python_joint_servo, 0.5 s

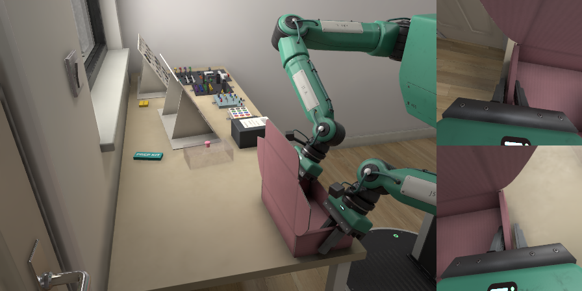R joints 97 10 -125 106 49 -65 114, 582 2 28, 57 -1 -82, 1 -100 1, 22. L joints 67 53 -90 119 35 -71 77, 580 228 25, 56 1 -83, 0 -100 -1, 20. Torso joints 590. Base. Camera 930 758 625, -17 -86 -48, -98 21 -3
right.servo_j([1.702, 0.177, -2.181, 1.859, 0.853, -1.138, 1.984])
right.gripper.move(0.022)
left.servo_j([1.166, 0.920, -1.576, 2.076, 0.608, -1.232, 1.337])
left.gripper.move(0.020)
torso.move(0.590)
base.move(0.000, 0.000, 0.000)

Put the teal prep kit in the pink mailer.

right.servo_j([1.847, 0.261, -2.123, 1.962, 1.004, -1.146, 1.895])
right.gripper.move(0.024)
left.servo_j([1.282, 0.992, -1.514, 2.177, 0.790, -1.314, 1.263])
left.gripper.move(0.024)
torso.move(0.592)
